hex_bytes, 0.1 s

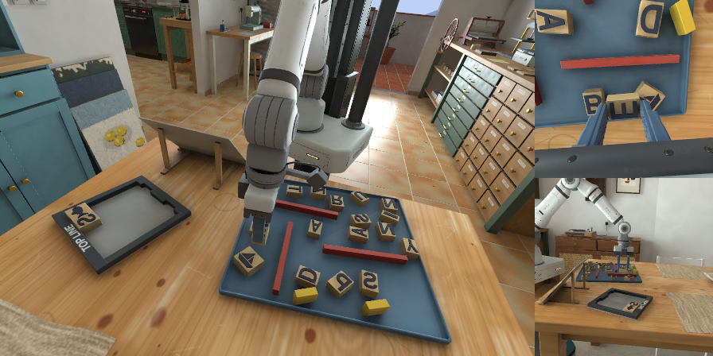R 17 378 348, 0 100 -1, -19 -1 -98, 41. Base. Camera 460, 5 59 80, 100 -8 0

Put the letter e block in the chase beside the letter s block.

6DB8267FD8067F985EB3A800800800
